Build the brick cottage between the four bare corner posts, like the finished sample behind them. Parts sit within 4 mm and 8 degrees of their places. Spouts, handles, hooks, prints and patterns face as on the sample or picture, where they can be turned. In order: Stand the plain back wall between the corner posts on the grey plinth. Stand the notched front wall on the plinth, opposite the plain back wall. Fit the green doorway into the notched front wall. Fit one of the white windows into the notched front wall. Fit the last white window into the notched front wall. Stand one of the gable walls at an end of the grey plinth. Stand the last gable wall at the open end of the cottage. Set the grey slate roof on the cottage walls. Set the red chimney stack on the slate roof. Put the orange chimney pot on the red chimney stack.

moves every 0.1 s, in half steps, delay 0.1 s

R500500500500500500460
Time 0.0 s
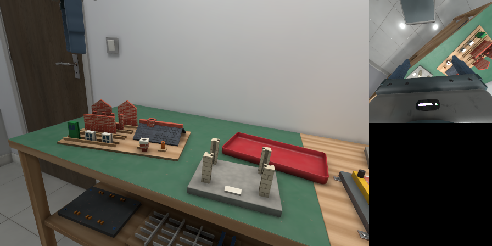C520 R451502341500600500449500586110e399416275

R499496504500500500460
R497490513500502500460
R490494531500506500460
R483506554500510500500
R479520568500512500500
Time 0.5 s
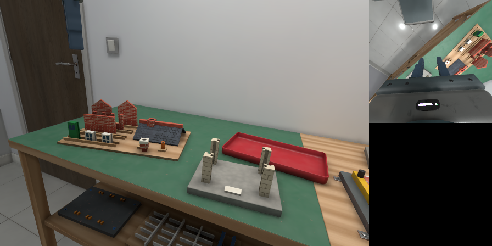C520 R449501347500600500452500588030e401416278

R476530574500514500500
R475538576500518500500
R474544583500522500500
R472548589500526500500
R470550590500528500500
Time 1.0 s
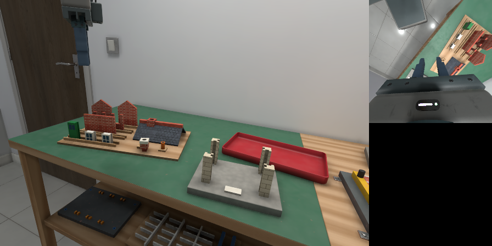C520 R442511369500600499469501595030e410419294

R472550589503528500500
R472548589503528500500
R472548589500528500500
R470550590500528500500
R472550592502526501500
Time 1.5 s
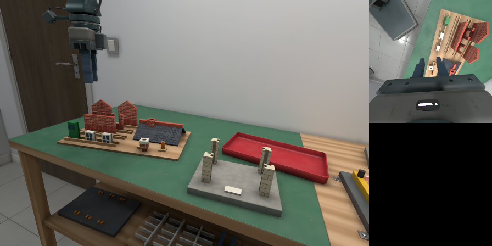C520 R435523390500600499492501600030e415426311

R472548589503524500500
R473548585501520498500
R475550579500518500500
R480552567500514500500
R485552555503510500500
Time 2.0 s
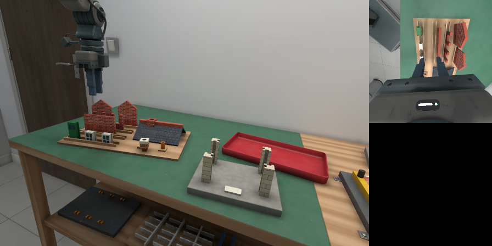C520 R427537413500600499512501599030e415440332

R489544538503506500500
R494534519
R498522506
hold
hold
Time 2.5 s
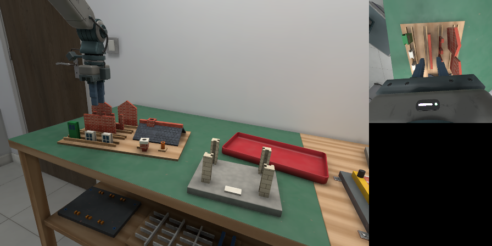C520 R425546420500600500515500599030e414449341

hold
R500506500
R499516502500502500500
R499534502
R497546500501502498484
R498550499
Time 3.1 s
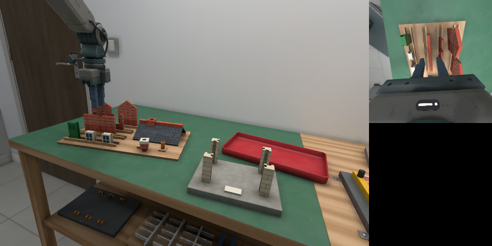C520 R425551420500600500516500599030e414451343

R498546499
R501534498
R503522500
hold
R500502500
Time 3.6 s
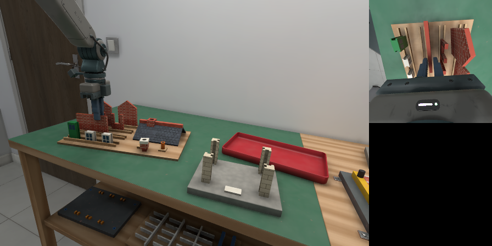C520 R425560420501600501517499599014e415455346

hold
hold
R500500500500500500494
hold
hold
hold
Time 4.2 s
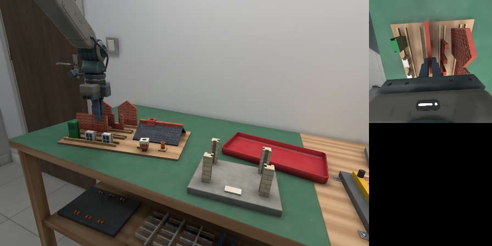C520 R425560420501600501517499599008e414455346

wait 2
R500488500
R504474498
R521458491
R540452481
R559456471500502500500
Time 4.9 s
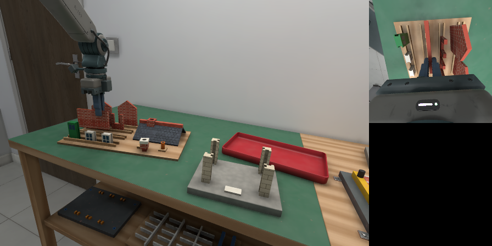C520 R428554419501600501517499599008e415452344

R571466463
R583472458499504502500
R593476456
R597478454500504500500
R597478451500504500500
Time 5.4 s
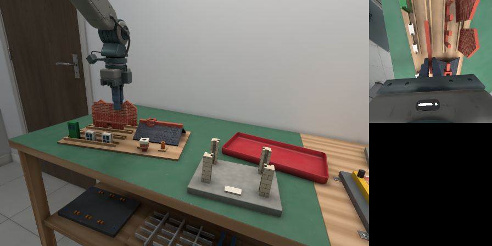C520 R451546407500600500520500598008e425446334

R597478451500504500500
R597478451500504500500
R597478454500506500500
R597478454500506500500
R597478454500506500500
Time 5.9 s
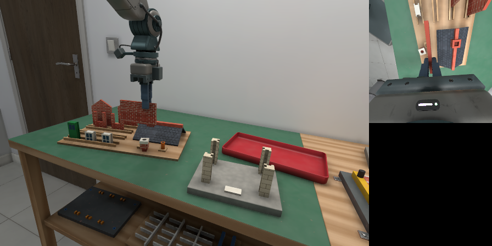C520 R477540395500600500524500597008e435444326

R598478452
R597478451500504500500
R595480452500506500500e546514476
R597482454
R598484452500504500500
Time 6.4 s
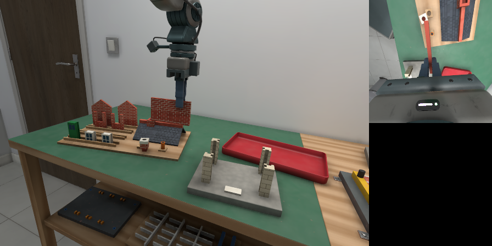C520 R503535382500600500528500596008e447447320

R598488452500504500500
R598490452500504500500
R594496454500504500500
R587500459
R574508466498502499500
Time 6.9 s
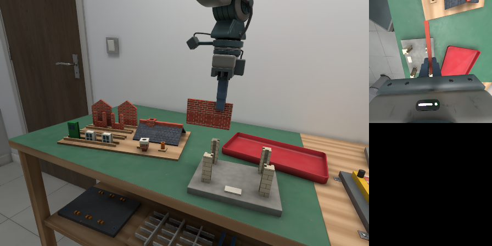C520 R528533370500600500531500595008e460457317

R559516471
R538520480500502500500
R520518488
R507510495
hold
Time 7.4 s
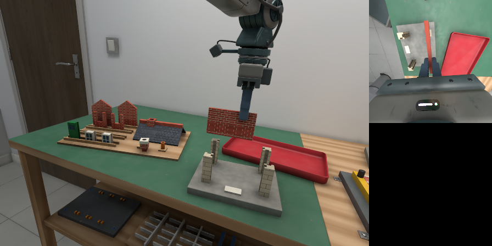C520 R537537365500600500532500595008e466465316

hold
hold
R507500498
R514502496
R525502489501500498500
R532502487
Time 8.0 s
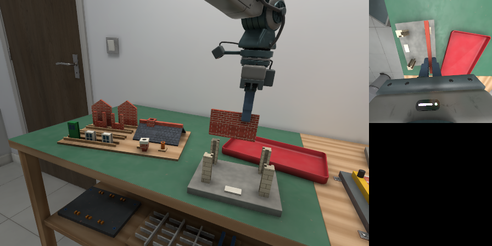C520 R539537365500600500532500595008e466466316

R529502488
R521502491
R508500496
R503498500
hold
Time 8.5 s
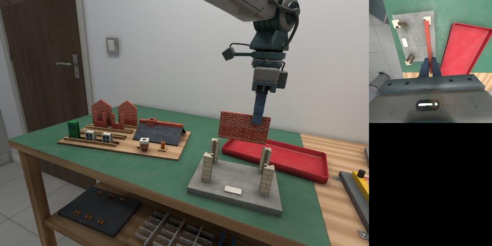C520 R545538363501600500532499595008e470471316

hold
R497504500498500496500
R496506502496500492500
R496506502498500493500
R497506500498500496500
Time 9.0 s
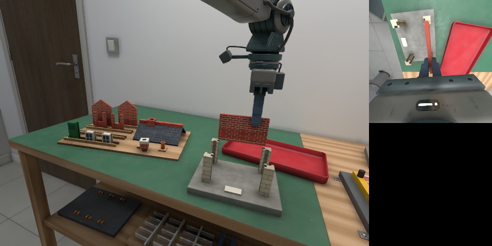C520 R544539363505600499532500595008e468469316

R498508499
R496506502500500500500
R499506502503500503500
R501506498503500505500
R503508500502500507500
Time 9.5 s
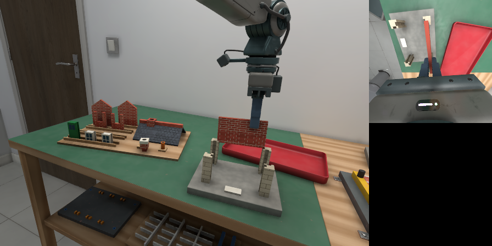C520 R544541363505600499532499595008e468468316

R504508498502500507500
R503506500
R501502498502500501500
hold
hold
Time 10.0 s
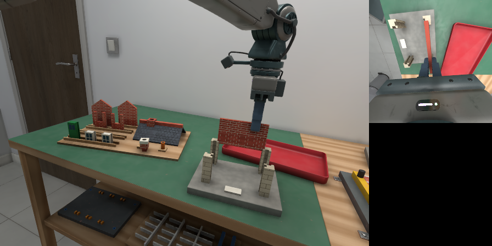C520 R545542363501600500532499595008e470472316

R500506500
R500516500
R500530500
R500540500
R500546500
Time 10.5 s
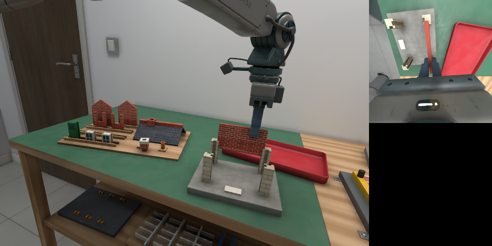C520 R545547363501600500532499595008e471473316

R500546500
R500538500
R500528500
R500516500
R500510500
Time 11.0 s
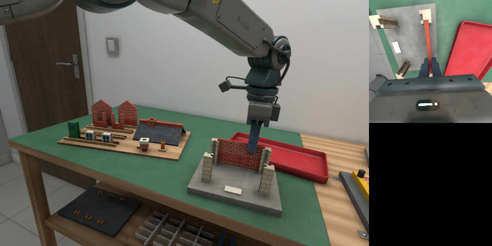C520 R545557363501600500532499595008e472477317

R500506500
hold
hold
R500502500500500500510
hold
hold
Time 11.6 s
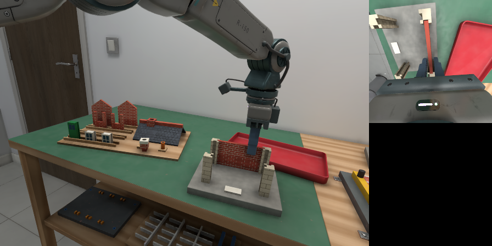C520 R545558363501600500532499595018e472477317

hold
R500492500
R500480500
R490466505
R476452513
R457452526
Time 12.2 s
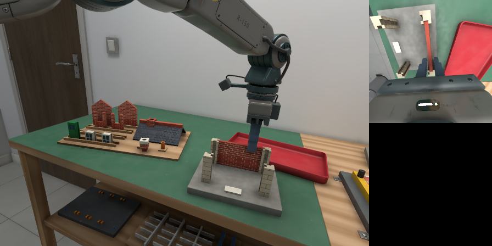C520 R544555363501600500532499595018e471475317

R438466536500498500500
R423484545499498502512
R412494551499498502500
R405498556500498500500
R402500556500496500500
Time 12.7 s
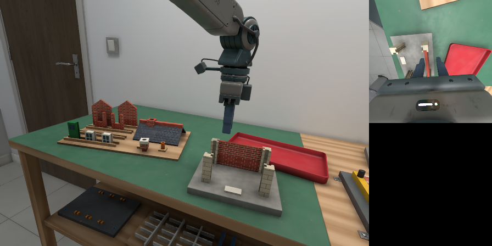C520 R525547375501600500531500595030e458460322

R404500555e459470518
R405500556500496500500
R407498554500496500500
R405500556499496502500
R405500556500496503500
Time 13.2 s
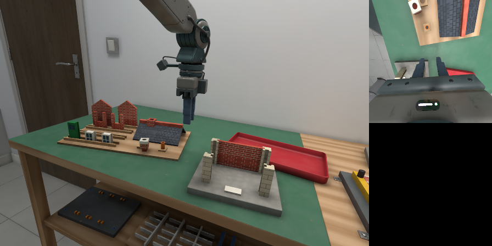C520 R502547388501600500528500596030e449454326

R405502556502496501500
R405498556500496500500
R405500556500496500500
R407500554500496500500
R407500554
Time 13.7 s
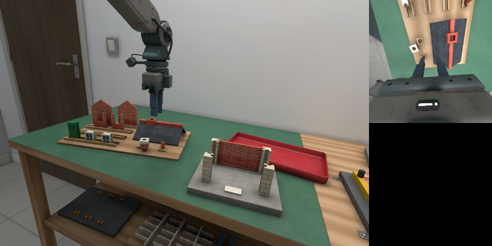C520 R476547403500600500524500597030e437452333

R405500556500496500500
R405502556
R408502553
R412502551499498502500
R419508549
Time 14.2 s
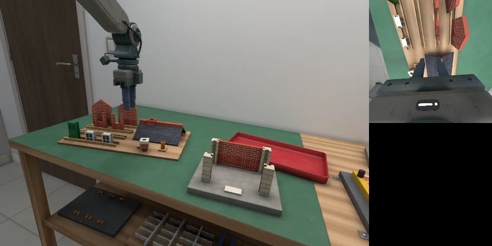C520 R451548417501600500522500598030e425453341

R430518543500498500500
R447522531
R469524518
R486518507
hold
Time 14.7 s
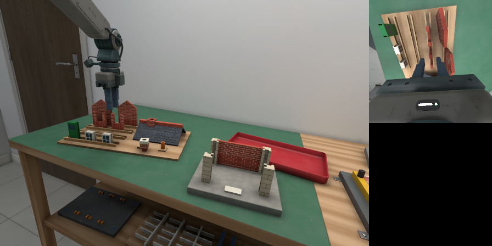C520 R435552427500600500521500598030e417459348

hold
hold
hold
R500506500
R500514500502498501484
R500526500
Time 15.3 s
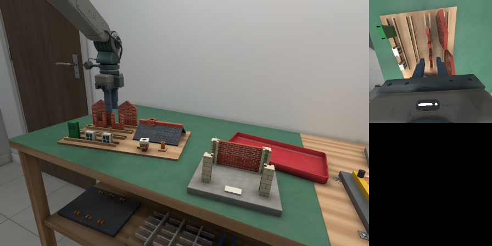C520 R434553427500600500521500598030e417460348

R500532500501500498500
R498528499
R498520499
hold
hold
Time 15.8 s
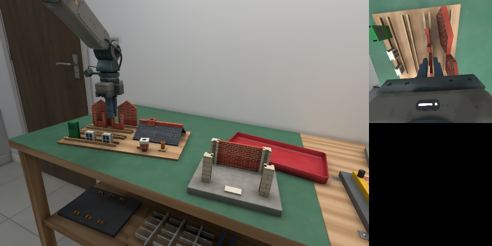C520 R434560427501600500520499598014e418462350

hold
hold
hold
R500500500500500500494
hold
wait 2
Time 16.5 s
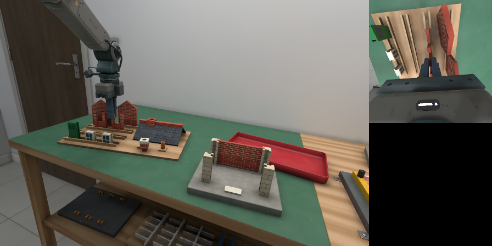C520 R434560427501600501520499598007e418462350

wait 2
R501486498
R504472498
R517456486
R533448470
R550448456
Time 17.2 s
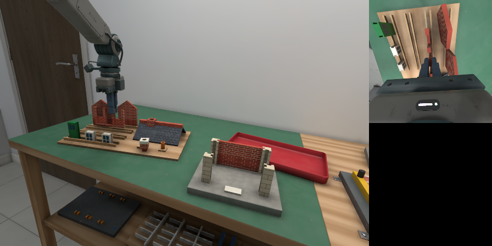C520 R438552425501600501520499598008e419457346

R562458445500502500500
R574470437e537462453
R582476431500504500500
R588482425
R585484425499504502500
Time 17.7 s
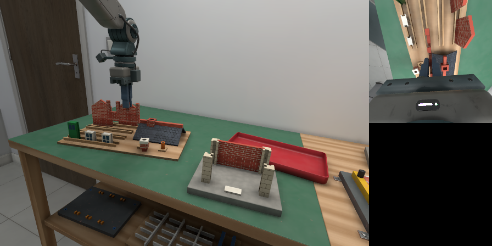C520 R458544408501600501522499597008e427447334

R586486426
R588484428500504500500
R586486426498504499500
R586484426498504499500
R586486426500504500500
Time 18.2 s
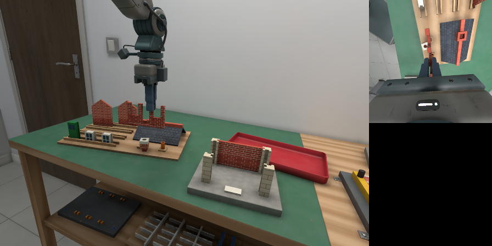C520 R478541390501600500525500597008e434443325

R586486426500504500500
R586484426500504500500
R586484426498504499500
R588486425498504499500
R586486426500504500500
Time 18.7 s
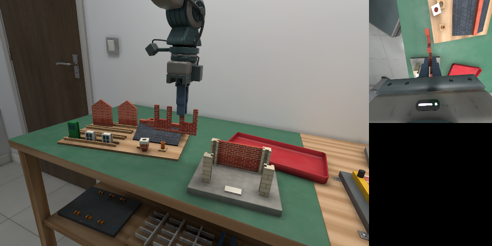C520 R501537371501600500529500596008e443441315

R586486426
R586486426500504500500
R584490429
R577496434
R566506444500502500500
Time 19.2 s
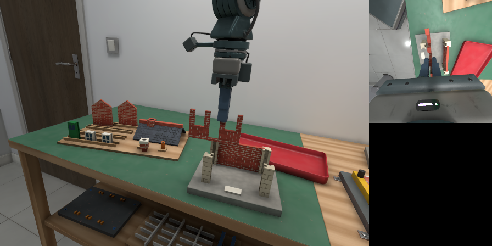C520 R526534350501600500532500595008e455445306

R554514454
R536518470
R519520484
R506512492
hold
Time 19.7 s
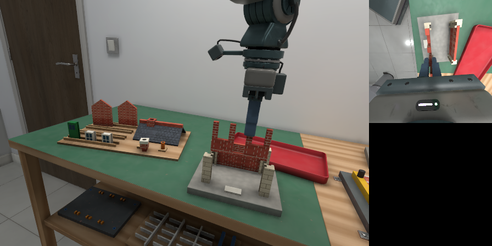C520 R534538343501600500532500595008e460449304

hold
hold
R499504502498500496500e498496496
R499506502498500493500
R498508499498500493500
R498508499500500494500
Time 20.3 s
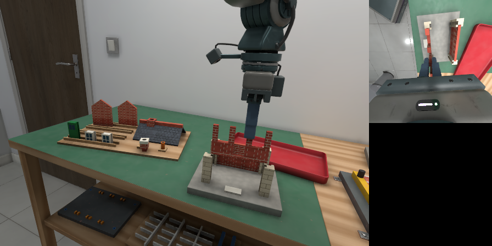C520 R534539343503600499532500595008e460449304

R497508500
R497506500
R499506502500500503500
R502506501500500506500
R504506498502500507500
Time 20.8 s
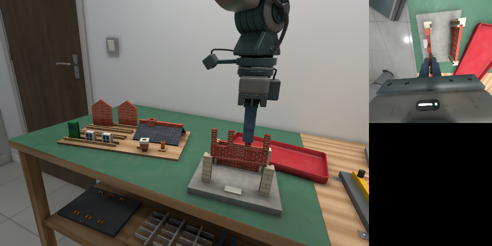C520 R534541343505600499532499595008e460449304

R504508498502500507500
R501506498502500504500
hold
hold
hold
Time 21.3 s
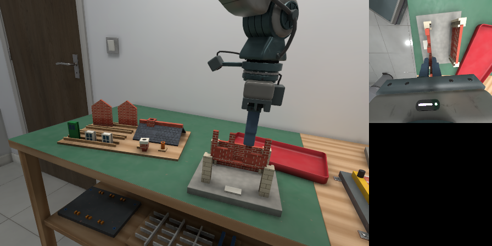C520 R534543342501600500532500595008e462451304

hold
R501506498
R501516498
R500530500
R500540500
R500548500
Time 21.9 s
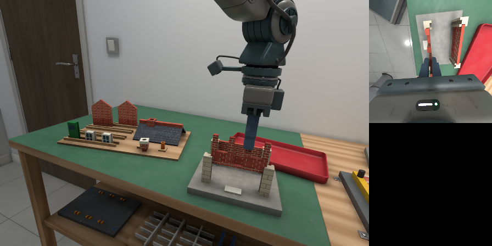C520 R535547342501600500532499595008e463453304

R500546500
R500538500
R500528500
R500518500
R500512500
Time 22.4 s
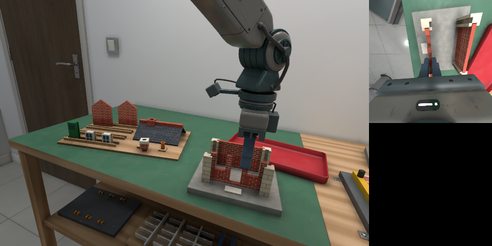C520 R535557342501600500532500595008e466457306

R500506500
hold
hold
R500502500500500500511
hold
